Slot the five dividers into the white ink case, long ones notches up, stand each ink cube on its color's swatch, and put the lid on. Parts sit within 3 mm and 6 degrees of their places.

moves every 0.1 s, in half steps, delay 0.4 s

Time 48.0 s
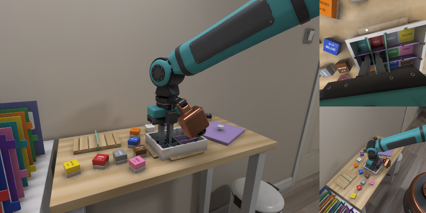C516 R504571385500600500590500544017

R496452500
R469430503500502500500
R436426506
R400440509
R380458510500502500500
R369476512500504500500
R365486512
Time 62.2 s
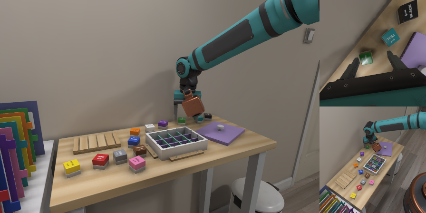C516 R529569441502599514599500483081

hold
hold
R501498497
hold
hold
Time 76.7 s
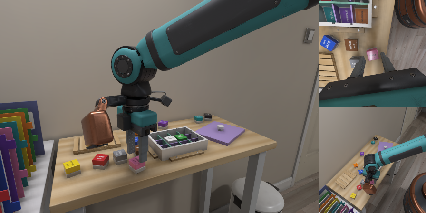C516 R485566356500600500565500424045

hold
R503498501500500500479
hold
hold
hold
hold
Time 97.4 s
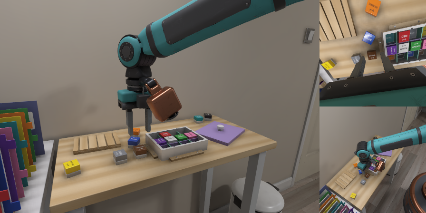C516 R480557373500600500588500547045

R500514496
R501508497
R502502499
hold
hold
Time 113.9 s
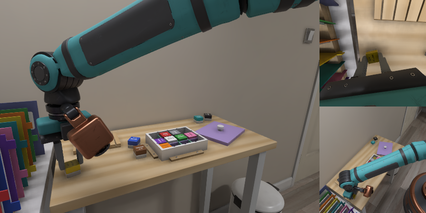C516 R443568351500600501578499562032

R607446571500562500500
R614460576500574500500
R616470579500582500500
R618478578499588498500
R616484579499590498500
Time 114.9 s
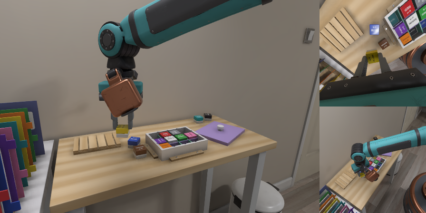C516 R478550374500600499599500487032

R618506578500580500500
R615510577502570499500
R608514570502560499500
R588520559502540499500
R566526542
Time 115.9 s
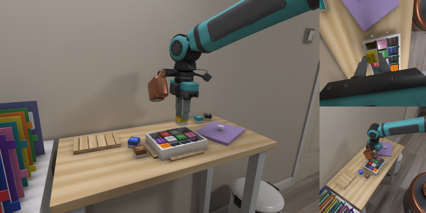C516 R521555403500600500543500410032

hold
hold
R502498499
hold
hold
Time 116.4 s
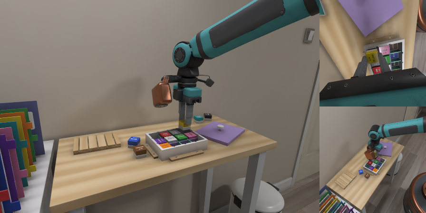C516 R522559404500600500544500410032

R502512499
R502526499
R500536500
R500532500
R502520499
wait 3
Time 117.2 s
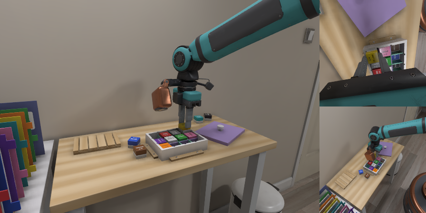C516 R522563404500600500544500410032

hold
R502498499500502500513
hold
hold
hold
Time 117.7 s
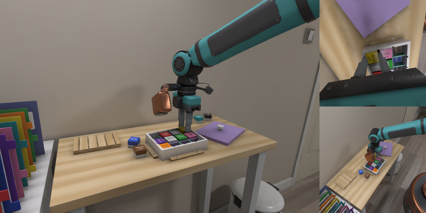C516 R522565404500600500544500410032

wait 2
R504482507
R513466520
R526454550500504500500
R541456578500508500500
R553468601500512500500
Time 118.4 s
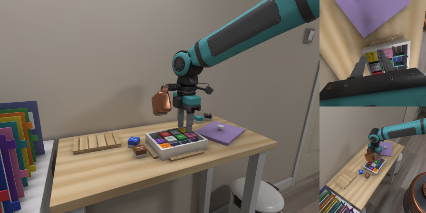C516 R522565404500600500543500410045

R559480612500514500500
R561490615500514500500
R561496615502514499500
R559504612502514499500
R556510607502512499500
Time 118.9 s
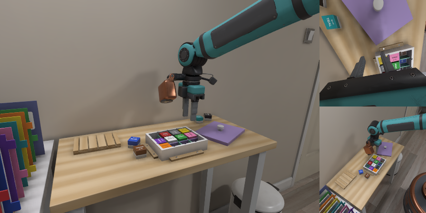C516 R530557420500600499538500407045

R547520588502510499500
R536524570
R522526540
R511522519
R503518505
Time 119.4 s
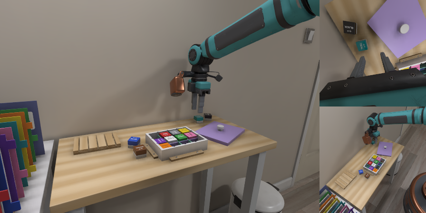C516 R542559443500600499529500404045

R499512498
R499506498
hold
hold
R501498497
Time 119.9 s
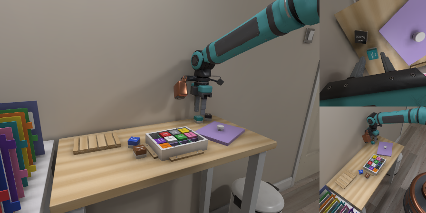C516 R545564449500600500528500404045

hold
R500498496
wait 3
R499508498
R499518498
R499524498
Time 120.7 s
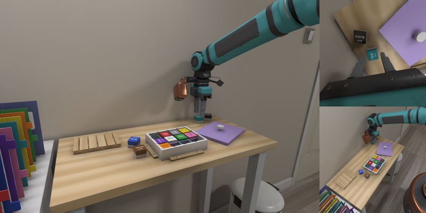C516 R545564449500600500528500404045

R499520498
R499512498
hold
hold
hold
R502496499500500500479
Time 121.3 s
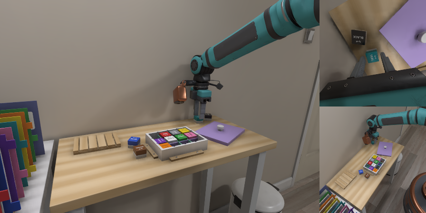C516 R544568448500600500528500404045

hold
hold
hold
hold
hold
R498474497
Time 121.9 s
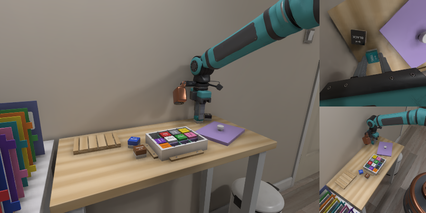C516 R544569449500600500528500404032

R494448490
R475422466501498502500
R452414440501496502500
R429426415500492500500
R416444401500492500500
R411462393500490500500
R409474389498490501500
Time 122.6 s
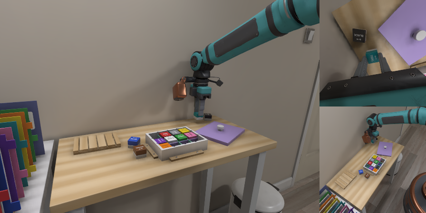C516 R542560446500600500528500404032

R407482386498488501500
R405490387498490501500
R405496387498490501500
R408502388498490501500
R409510389498490501500
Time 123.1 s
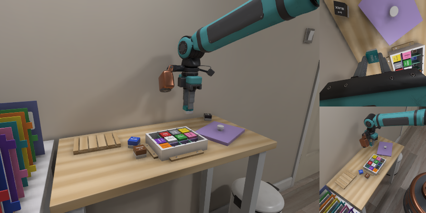C516 R525551425500600501535501406032

R413514396498492501500
R428522413498494501500
R445526433
R469530460
R486530481
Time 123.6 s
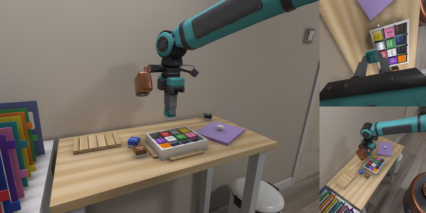C516 R505551402500600500541500409032

R497524495
R502516499
hold
hold
R503498501
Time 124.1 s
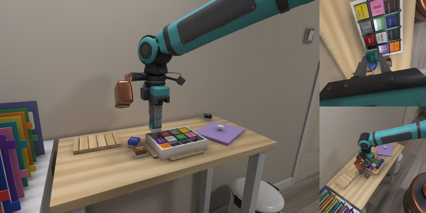C516 R495557391500600500543500410032

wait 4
R503496501
R504496502
hold
hold
hold
R502512499
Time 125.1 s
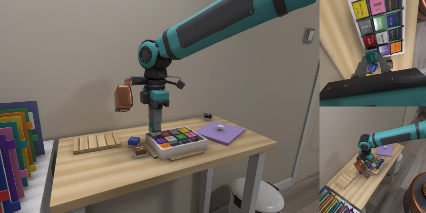C516 R495559391500600500543500410032

R502526499
R502534499
R503532498
R502518499
hold
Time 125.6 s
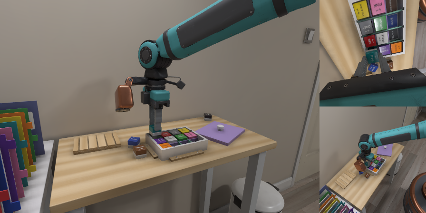C516 R495560392500600500543500410032

R502500499
hold
hold
R502496499501500502513
hold
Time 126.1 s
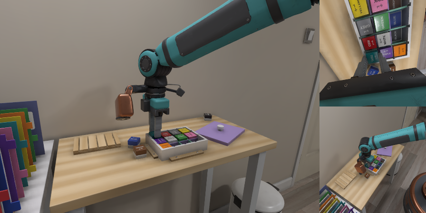C516 R495565392500600500543500410032

hold
hold
R503498501
hold
hold
R493480497500506500500
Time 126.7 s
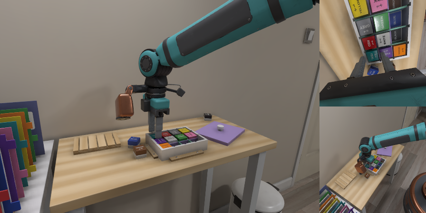C516 R495565391499600500543500410045

R484462493500516500500
R466456490500540500500
R452464487500562500500
R441480484500578500500
R438492484500580500500
R444506485500570500500
R451516488500554500500
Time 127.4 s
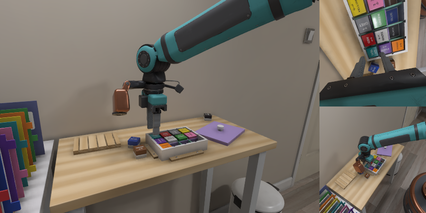C516 R492560391499600500531500405045

R469524491500532500500
R484524496
R496518498501504502500
R501512497
R502506499
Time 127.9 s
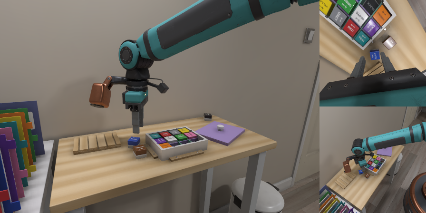C516 R480560388500600500481500402045

hold
hold
hold
R502508499
R502518499
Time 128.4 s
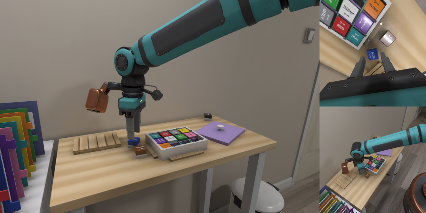C516 R478564387500600500477500403045

R502526499
R503524501
R503514501
hold
hold
R502498499
